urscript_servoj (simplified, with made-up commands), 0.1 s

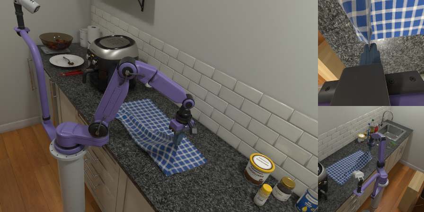R joints 43 -6 14 105 0 60 -120, 375 -295 160, 0 0 -100, 99 -10 0, 2. Camera -245 -765 809, 60 60 -53, 77 -62 16
servoj([0.7433, -0.1094, 0.2467, 1.8399, -0.0078, 1.0559, -2.0987])
rq_move(250)

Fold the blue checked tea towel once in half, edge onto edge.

servoj([0.7429, -0.1083, 0.2481, 1.8383, -0.0078, 1.0557, -2.0949])
rq_move(255)
